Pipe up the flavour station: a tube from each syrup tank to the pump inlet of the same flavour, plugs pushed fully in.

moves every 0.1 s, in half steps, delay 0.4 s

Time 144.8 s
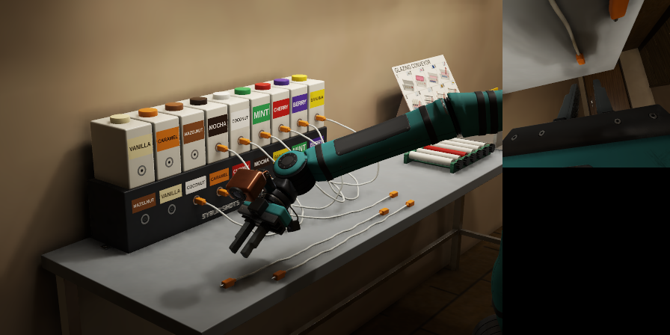C517 R493655598444559442572500431025

R474568481
R477566480
R482556483
R490536490
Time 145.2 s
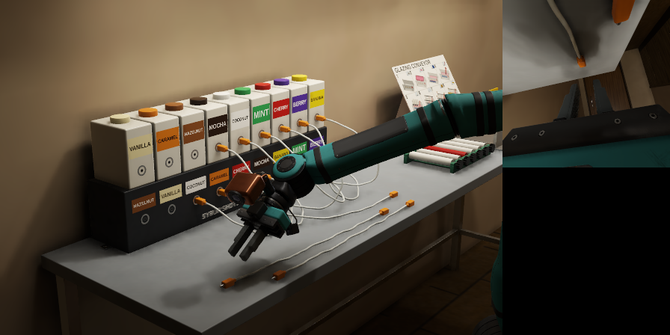C517 R492659597444559442572500430025

R497518494
hold
R501500498500500500475
hold
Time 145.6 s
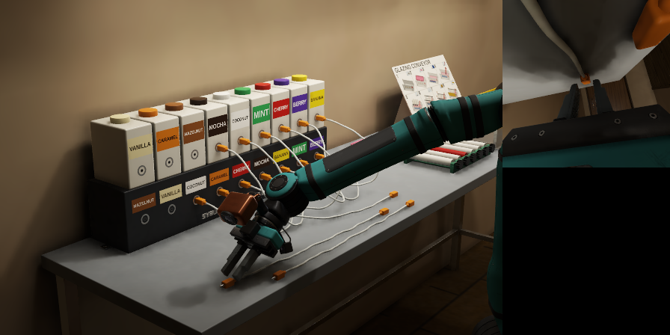C517 R488668594443559442571500430025

hold
hold
hold
hold
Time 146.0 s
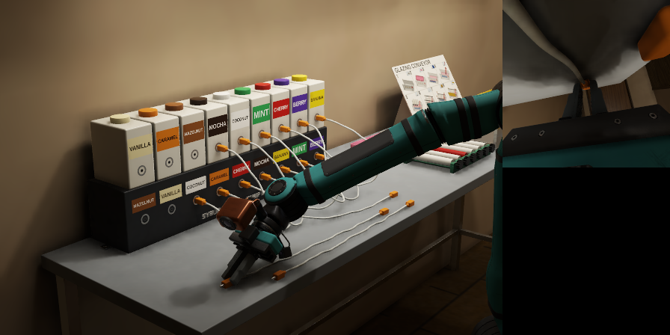C517 R488669594443559442571500430014

R506480506
R507460511500502500500
R502432524500512500500
R491416541502526501500
R461426560501548503500
R435450573501568503500
R424474576501576503500
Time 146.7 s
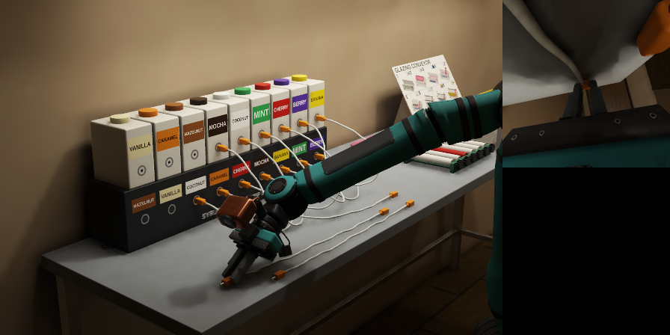C517 R488668594443559442571500430014

R424484572501576503500
R435488564501570505500
R448490551501556505500
R459490539501544505500
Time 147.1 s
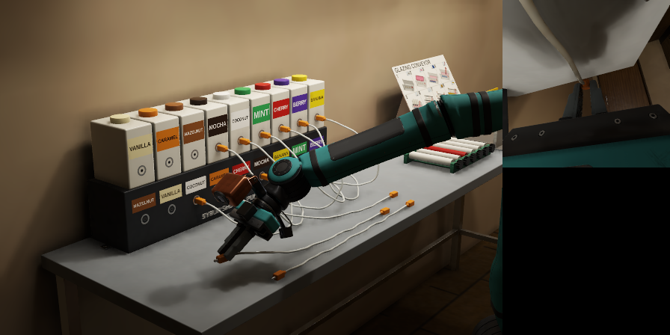C517 R484657602433559455556500417014

R469490530501536503500
R472492528501532503500
R474494529501530503500
R473494526501530503500
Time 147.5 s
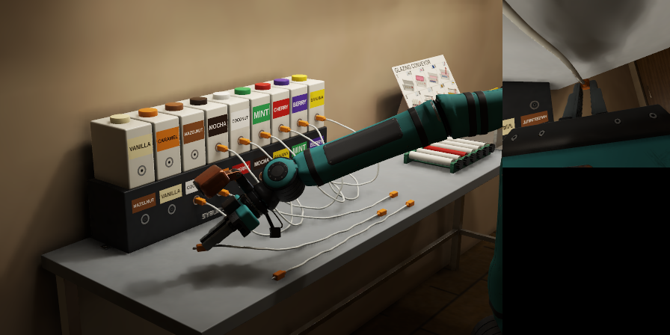C517 R473656612421559483522500402014

R473494526501532503500
R472492528499532502500
R472492532499534502500
R472492532501534503500
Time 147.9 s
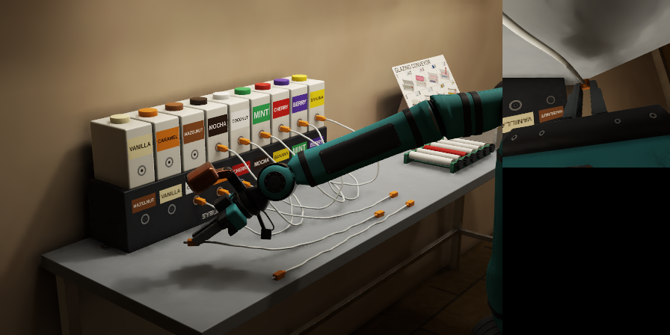C517 R468655617419558498503501400014

R472494532501534503500
R466490538501540503500
R452488556501558503500
R438488573501570503500
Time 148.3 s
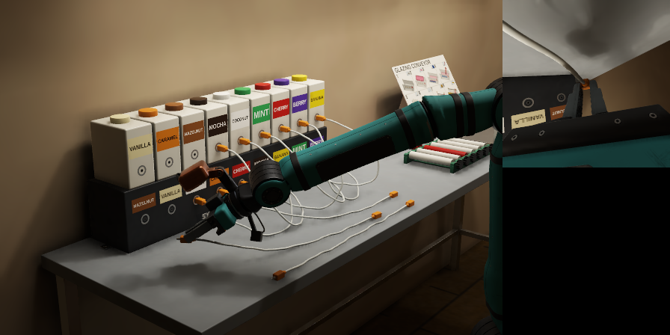C517 R463654621419558511487501401014

R424488583502574504500
R425488582502564504500
R436490567502542504500
R453492549
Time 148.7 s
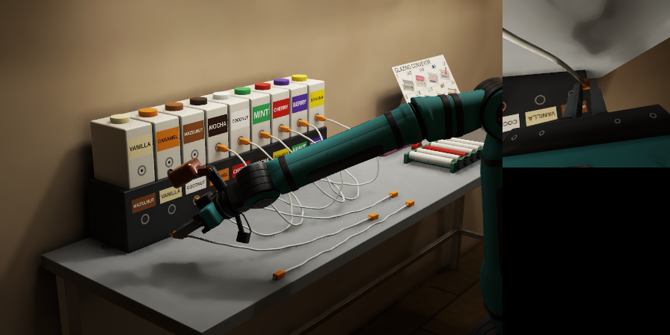C517 R458654627423557528467500406014

R474494529
hold
hold
hold
